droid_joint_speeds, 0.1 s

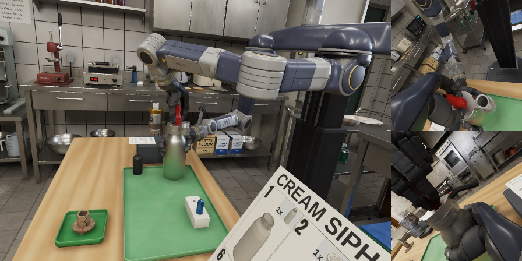R joints 88 19 -121 99 33 -7 66, 482 21 957, 28 94 -18, 96 -28 2, 61, tips 15 11 124, 21 92 126, 5 83 125, -13 89 121, -27 95 107. L joints 11 89 -83 56 122 -96 -90, 476 -2 1055, 0 -1 -100, 75 66 -1, 19, tips 15 -29 124, 23 -63 125, 7 -62 125, -10 -43 56, -22 -42 51. Torso joints 622. Base. Camera 664 758 1266, -30 -90 -30, -95 29 9

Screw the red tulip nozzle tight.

[0.01, 0.00, -0.01, 0.00, 0.00, 0.00, 0.00, 0.52, 0.000, 0.000, 0.000, 0.000, 0.000, 0.000, 0.000, 0.000, 0.000, 0.000, 0.000, 0.000, 0.000, 0.000, 0.000, -0.22, 0.02, -0.01, -0.25, -0.06, -0.33, -0.39, 0.95, -0.010, 0.091, 0.030, 0.010, -0.045, 0.018, 0.001, -0.039, 0.020, 0.000, 0.000, 0.000, 0.000, 0.000, 0.000, 0.000, 0.000, 0.000, 0.00]
